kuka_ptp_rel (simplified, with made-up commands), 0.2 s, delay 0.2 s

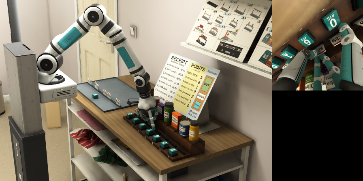R joints 36 39 111 20 21 -51, 509 -288 61, 22 -1 -98, 97 -6 22, 4, tips 0 -8 146, 89 -29 145, 6 8 149, -7 9 148, -89 -29 145. Torso joints 779. Base. Camera -550 -1974 1003, 46 81 -36, 87 -50 0

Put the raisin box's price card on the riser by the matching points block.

GRIP(10.8)
SET_thumb({thumb_x 0.0, thumb_y -5.2, thumb_z 0.3})
SET_index({index_x 3.6, index_y -1.3, index_z -1.8})
SET_middle({middle_x 2.4, middle_y 3.5, middle_z 0.0})
SET_ring({ring_x -2.2, ring_y 2.1, ring_z 0.6})
SET_little({little_x -4.0, little_y -1.5, little_z -2.0})
